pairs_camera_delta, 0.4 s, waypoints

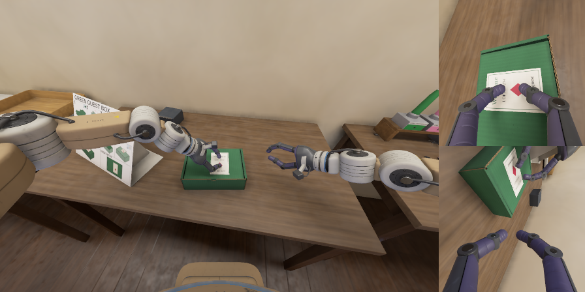R 193 32 547, -65 -8 76, -34 -86 -38, 13, tips 0 -15 146, 0 14 147. L -4 58 585, 58 36 73, 2 89 -45, 21, tips 0 19 146, 0 -18 147. Base. Head 0 44. Camera 558, 0 -72 -70

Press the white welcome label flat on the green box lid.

R: position x=+0 y=+0 z=-1 rotation rx=-0.1 ry=+0.0 rz=+0.1 grip=+1 index index_x=+0 index_y=+0 index_z=+0 | L: position x=+0 y=+19 z=-2 rotation rx=+0.0 ry=+0.1 rz=+0.0 grip=+1 thumb thumb_x=+0 thumb_y=+1 thumb_z=+0 index index_x=+0 index_y=-1 index_z=+0 | base forward=+0 left=+0 turn_left=+0.0
